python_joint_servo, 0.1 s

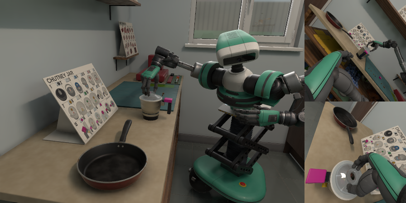R joints -45 142 87 83 87 -71 30, 684 -131 944, 0 -3 -100, 96 28 0, 46, tips 16 14 124, 24 75 125, 6 76 125, -10 43 56, -22 41 51. L joints 57 130 -68 139 38 53 130, 378 228 904, -5 -100 -4, -100 5 2, 96, tips 15 22 118, 21 -115 119, 4 -116 120, -13 -116 117, -28 -112 96. Torso joints 76. Base. Camera 1300 718 1244, -56 -76 -32, -81 59 3
right.servo_j([-0.787, 2.476, 1.513, 1.444, 1.522, -1.246, 0.524])
right.gripper.move(0.046)
right.move_thumb(0.016, 0.014, 0.124)
right.move_index(0.024, 0.075, 0.125)
right.move_middle(0.006, 0.076, 0.125)
right.move_ring(-0.010, 0.043, 0.056)
right.move_little(-0.022, 0.041, 0.051)
left.servo_j([1.002, 2.266, -1.187, 2.428, 0.669, 0.919, 2.261])
left.gripper.move(0.096)
left.move_thumb(0.015, 0.022, 0.118)
left.move_index(0.021, -0.115, 0.119)
left.move_middle(0.004, -0.116, 0.120)
left.move_ring(-0.013, -0.116, 0.117)
left.move_little(-0.028, -0.112, 0.096)
torso.move(0.076)
base.move(0.000, 0.000, 0.000)

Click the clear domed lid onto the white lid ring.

right.servo_j([-0.763, 2.495, 1.521, 1.408, 1.545, -1.272, 0.503])
right.gripper.move(0.045)
right.move_thumb(0.016, 0.016, 0.124)
right.move_index(0.024, 0.077, 0.125)
right.move_ring(-0.010, 0.042, 0.058)
right.move_little(-0.021, 0.041, 0.051)
left.move_index(0.021, -0.114, 0.119)
left.move_middle(0.004, -0.115, 0.120)
left.move_little(-0.028, -0.113, 0.096)
